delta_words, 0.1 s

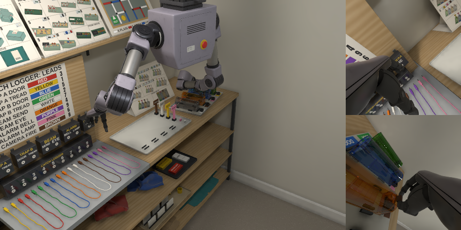R 194 967 2034, 41 90 -15, 66 -17 73, 3, tips 15 35 124, 22 60 125, 5 45 63, -12 43 55, -28 40 51. L -403 856 1440, 0 100 0, 69 0 -73, 96, tips 15 12 123, 26 -105 124, 5 -106 125, -16 -106 122, -40 -102 103. Base. Camera 1060, -1 49 87, 100 2 0

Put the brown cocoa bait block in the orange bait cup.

R left 1 tipnear 2 tipright 4 close 3t502508498i499491497m500500500r500500500l500500500 L right 0 B500500500
